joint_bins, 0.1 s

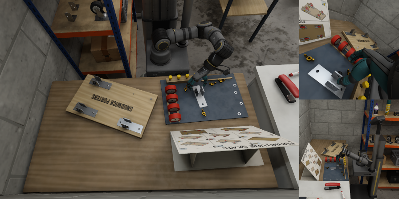R joints -103 87 -117 105 48 90 70, 387 180 100, 23 4 -97, 22 -98 1, 63, tips 12 1 104, 18 77 106, 3 77 105. Torso joints 411. Base. Camera 842 -33 890, -44 -4 -90, 1 100 -5

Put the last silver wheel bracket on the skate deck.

127 128 129 129 128 127 128 201 128 128 128 128 128 128 128 128 128 128 128 128 128
